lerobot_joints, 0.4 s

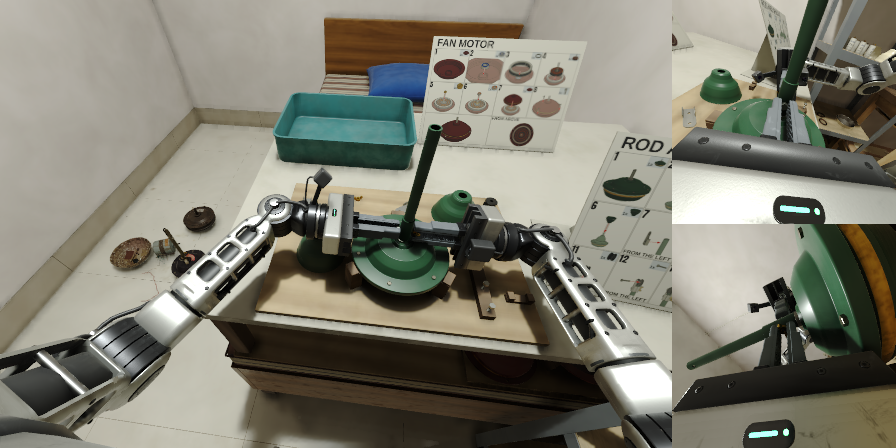R joints 22 25 -20 73 -59 81 12, 453 -90 130, -2 100 3, -24 2 -97, 10. L joints 23 16 -31 84 -75 59 -77, 451 -42 131, 7 -99 -8, -100 -7 5, 9. Torso joints 462. Base. Head 8 49. Camera 117 11 513, 65 10 -75, 15 -99 0
{"right_j1.pos": 22.4, "right_j2.pos": 24.5, "right_j3.pos": -20.1, "right_j4.pos": 73.0, "right_j5.pos": -58.6, "right_j6.pos": 80.8, "right_j7.pos": 11.7, "right_grip.pos": 9, "left_j1.pos": 22.9, "left_j2.pos": 15.6, "left_j3.pos": -31.1, "left_j4.pos": 83.6, "left_j5.pos": -74.5, "left_j6.pos": 59.1, "left_j7.pos": -77.1, "left_grip.pos": 8, "t1.pos": 462.4, "forward.pos": 0.0, "left.pos": 0.0, "turn_left.pos": 0.0, "pan.pos": 8.4, "tilt.pos": 48.8}

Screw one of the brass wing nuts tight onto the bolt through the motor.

{"right_j1.pos": 23.6, "right_j2.pos": 26.1, "right_j3.pos": -23.0, "right_j4.pos": 72.5, "right_j5.pos": -56.1, "right_j6.pos": 79.6, "right_j7.pos": 36.9, "right_grip.pos": 0, "left_j1.pos": 21.5, "left_j2.pos": 12.8, "left_j3.pos": -27.0, "left_j4.pos": 83.5, "left_j5.pos": -78.5, "left_j6.pos": 62.4, "left_j7.pos": -128.5, "left_grip.pos": 0, "t1.pos": 461.7, "forward.pos": 0.0, "left.pos": 0.0, "turn_left.pos": 0.0, "pan.pos": 8.2, "tilt.pos": 48.7}
